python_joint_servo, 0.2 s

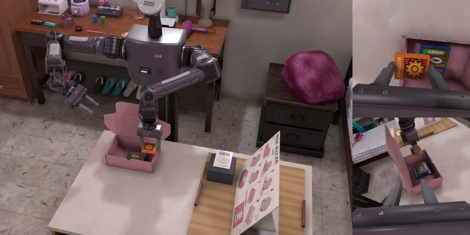R joints 131 84 -124 113 -50 50 -112, 439 -211 246, 6 84 -54, 96 -19 -19, 40. L joints 113 21 -115 96 -71 17 -17, 501 80 115, 5 1 -100, 0 -100 -1, 69. Torso joints 729. Base. Camera 1872 487 1450, -76 -16 -63, -21 98 1
right.servo_j([2.280, 1.459, -2.169, 1.980, -0.875, 0.868, -1.948])
right.gripper.move(0.040)
left.servo_j([1.977, 0.373, -2.015, 1.675, -1.235, 0.296, -0.291])
left.gripper.move(0.069)
torso.move(0.729)
base.move(0.000, 0.000, 0.000)

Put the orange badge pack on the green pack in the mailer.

right.servo_j([2.218, 1.538, -2.192, 2.070, -0.640, 0.933, -2.067])
right.gripper.move(0.042)
left.servo_j([1.943, 0.217, -1.991, 1.538, -1.242, 0.353, -0.261])
left.gripper.move(0.067)
